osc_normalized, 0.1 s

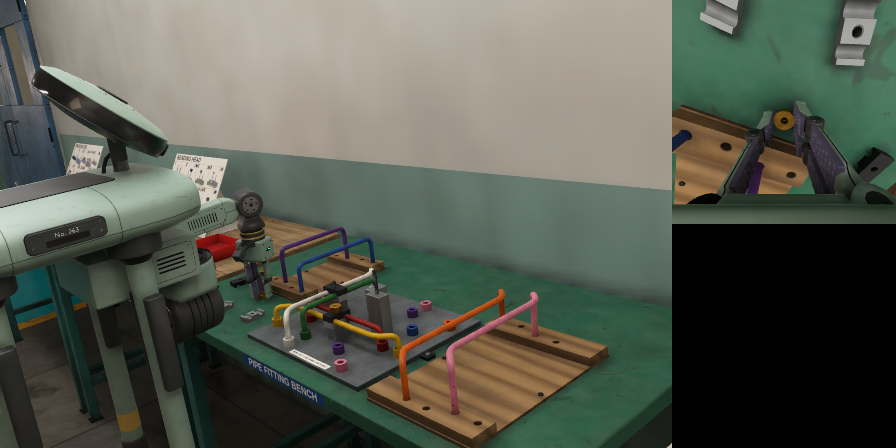R 571 299 16, 0 0 -100, -37 93 0, 24. Base. Camera -290 -1213 652, 58 77 -27, 77 -62 -13

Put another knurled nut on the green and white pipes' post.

[0.000, 0.000, 0.050, 0.000, 0.000, 0.013, 0.98, 0.000, 0.000, 0.000]
